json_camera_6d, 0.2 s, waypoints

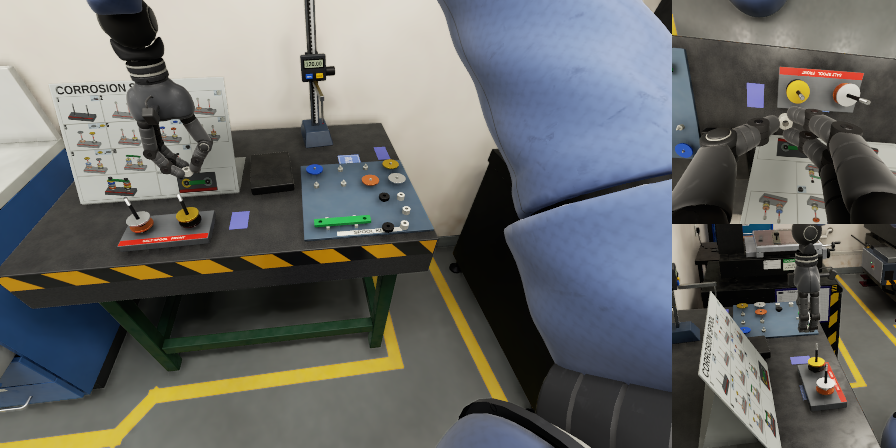R -324 -127 653, 0 72 69, -99 10 -11, 6, tips 0 -17 176, 15 13 178, -15 10 178. Base. Camera 531, 0 -72 -69
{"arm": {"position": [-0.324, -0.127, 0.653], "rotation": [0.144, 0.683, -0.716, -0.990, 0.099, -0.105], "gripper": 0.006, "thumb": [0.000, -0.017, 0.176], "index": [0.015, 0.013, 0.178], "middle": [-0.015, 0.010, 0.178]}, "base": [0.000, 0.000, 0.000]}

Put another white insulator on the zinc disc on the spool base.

{"arm": {"position": [-0.377, -0.115, 0.644], "rotation": [0.145, 0.685, -0.714, -0.989, 0.095, -0.110], "gripper": 0.000, "thumb": [0.000, -0.008, 0.173], "index": [0.015, 0.003, 0.174], "middle": [-0.015, 0.004, 0.176]}, "base": [0.000, 0.000, 0.000]}
